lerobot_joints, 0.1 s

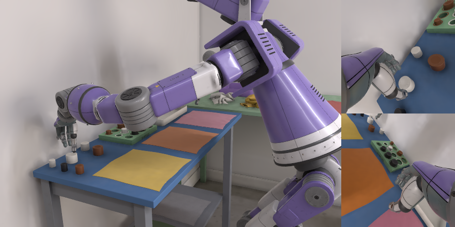R joints 66 76 -45 130 66 -57 20, 433 -222 123, 0 0 -100, 84 54 0, 50, tips 15 15 124, 23 79 125, 6 79 125, -10 40 66. L joints 85 51 -56 70 77 -54 -15, 636 322 64, 0 0 -100, -91 42 0, 54, tips 15 -12 124, 24 -81 125, 6 -82 125, -10 -40 66. Torso joints 411. Base. Camera -226 1071 484, 49 -83 -27, -86 -50 -2
{"right_j1.pos": 65.5, "right_j2.pos": 76.2, "right_j3.pos": -44.7, "right_j4.pos": 130.5, "right_j5.pos": 65.8, "right_j6.pos": -57.1, "right_j7.pos": 19.7, "right_grip.pos": 52, "right_thumb_x.pos": 14.9, "right_thumb_y.pos": 14.5, "right_thumb_z.pos": 124.0, "right_index_x.pos": 23.3, "right_index_y.pos": 79.2, "right_index_z.pos": 125.1, "right_middle_x.pos": 6.5, "right_middle_y.pos": 78.9, "right_middle_z.pos": 125.0, "right_ring_x.pos": -9.8, "right_ring_y.pos": 40.1, "right_ring_z.pos": 66.3, "left_j1.pos": 84.8, "left_j2.pos": 50.5, "left_j3.pos": -55.7, "left_j4.pos": 69.8, "left_j5.pos": 77.1, "left_j6.pos": -53.8, "left_j7.pos": -14.8, "left_grip.pos": 56, "left_thumb_x.pos": 14.7, "left_thumb_y.pos": -12.2, "left_thumb_z.pos": 124.4, "left_index_x.pos": 23.8, "left_index_y.pos": -81.4, "left_index_z.pos": 125.5, "left_middle_x.pos": 6.1, "left_middle_y.pos": -81.5, "left_middle_z.pos": 125.3, "left_ring_x.pos": -10.0, "left_ring_y.pos": -40.0, "left_ring_z.pos": 65.7, "t1.pos": 411.4, "forward.pos": 0.0, "left.pos": 0.0, "turn_left.pos": 0.0}

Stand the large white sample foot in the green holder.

{"right_j1.pos": 65.5, "right_j2.pos": 76.1, "right_j3.pos": -44.7, "right_j4.pos": 130.4, "right_j5.pos": 65.8, "right_j6.pos": -57.1, "right_j7.pos": 19.7, "right_grip.pos": 52, "right_thumb_x.pos": 15.0, "right_thumb_y.pos": 14.3, "right_thumb_z.pos": 124.0, "right_index_x.pos": 23.3, "right_index_y.pos": 79.3, "right_index_z.pos": 125.1, "right_middle_x.pos": 6.4, "right_middle_y.pos": 79.0, "right_middle_z.pos": 124.9, "right_ring_x.pos": -9.8, "right_ring_y.pos": 40.1, "right_ring_z.pos": 66.4, "left_j1.pos": 84.0, "left_j2.pos": 50.1, "left_j3.pos": -55.7, "left_j4.pos": 69.0, "left_j5.pos": 77.0, "left_j6.pos": -52.8, "left_j7.pos": -15.4, "left_grip.pos": 57, "left_thumb_x.pos": 14.8, "left_thumb_y.pos": -11.9, "left_thumb_z.pos": 124.4, "left_index_x.pos": 23.7, "left_index_y.pos": -81.6, "left_index_z.pos": 125.5, "left_middle_x.pos": 6.1, "left_middle_y.pos": -81.6, "left_middle_z.pos": 125.3, "left_ring_x.pos": -10.0, "left_ring_y.pos": -39.9, "left_ring_z.pos": 65.6, "t1.pos": 411.4, "forward.pos": -0.1, "left.pos": 0.0, "turn_left.pos": 0.0}
